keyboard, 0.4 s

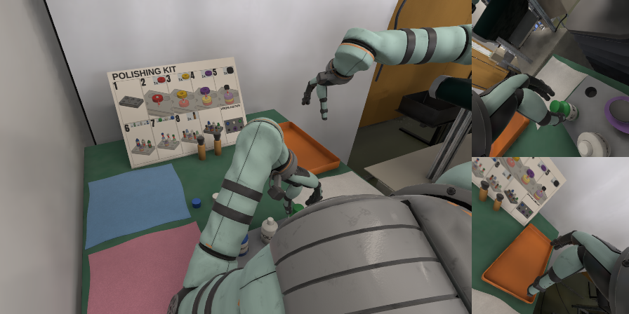R 215 322 683, 0 100 0, -30 0 95, 81, tips 13 -10 103, 18 89 104, 3 90 105. L 139 426 415, 0 100 0, -95 0 -30, 38, tips 13 -14 105, 18 -64 105, 3 -64 105. Base. Camera 532, 0 58 82, 100 0 0

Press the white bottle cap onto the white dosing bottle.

L> a27 r25 w19 q1 x1
